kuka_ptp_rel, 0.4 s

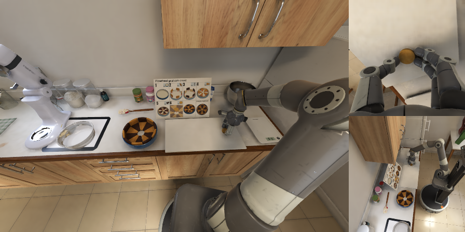R joints 41 28 36 109 -37 59 4, 559 -103 37, 0 0 -100, 97 -24 0, 35, tips 0 -30 176, 30 27 177, 0 28 178, -30 121 160. Torso joints 740. Base. Head 11 47. Camera 18 171 695, 67 13 -73, 18 -98 0

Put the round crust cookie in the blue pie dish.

PTP_REL {A1 -4.70, A2 1.08, A3 -5.22, A4 -3.53, A5 2.13, A6 0.99, A7 17.46}
GRIP(30.5)
SET_ring({ring_x 0.0, ring_y -3.9, ring_z 3.2})
